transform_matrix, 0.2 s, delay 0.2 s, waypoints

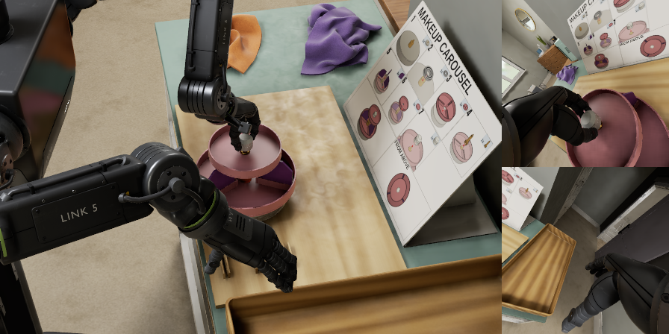R 463 -320 377, 0 0 -100, 100 0 0, 81, tips 13 -10 103, 18 89 104, 3 90 105, -11 90 102, -24 88 86. L 413 162 156, 2 1 -100, -46 -89 -2, 22, tips 13 -22 104, 20 -58 106, 5 -55 105, -8 -35 47, -18 -35 43. Base. Camera 517 -969 1205, -6 71 -70, 100 8 0
right matrix: -0.001 1.000 -0.002 0.463 1.000 0.001 0.002 -0.320 0.002 -0.002 -1.000 0.377; gripper: 0.081; thumb: 0.013 -0.010 0.103; index: 0.018 0.089 0.104; middle: 0.003 0.090 0.105; ring: -0.011 0.090 0.102; little: -0.024 0.088 0.086
left matrix: 0.888 -0.459 0.018 0.413 -0.459 -0.888 0.009 0.162 0.012 -0.016 -1.000 0.156; gripper: 0.022; thumb: 0.013 -0.022 0.104; index: 0.020 -0.058 0.106; middle: 0.005 -0.055 0.105; ring: -0.008 -0.035 0.047; little: -0.018 -0.035 0.043
base: 0.000 0.000 0.000

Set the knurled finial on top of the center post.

right matrix: -0.001 1.000 -0.001 0.463 1.000 0.001 0.002 -0.320 0.002 -0.001 -1.000 0.377
left matrix: 0.829 -0.559 0.019 0.413 -0.559 -0.829 0.010 0.162 0.010 -0.019 -1.000 0.150; gripper: 0.008; thumb: 0.014 -0.037 0.100; index: 0.019 -0.050 0.104; middle: 0.005 -0.048 0.103; ring: -0.008 -0.035 0.048; little: -0.018 -0.034 0.043
